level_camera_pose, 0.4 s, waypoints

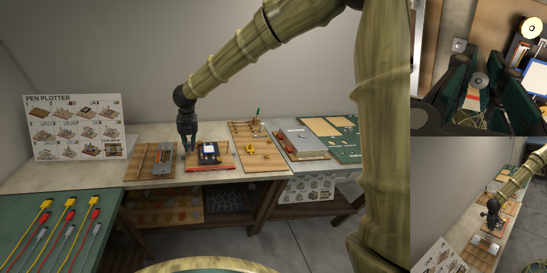R -71 468 518, 0 100 0, 100 0 8, 15. Base. Head -3 39. Camera 549, 0 63 78, 100 0 0
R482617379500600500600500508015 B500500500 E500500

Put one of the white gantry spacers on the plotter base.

R482621379500600500600500508000
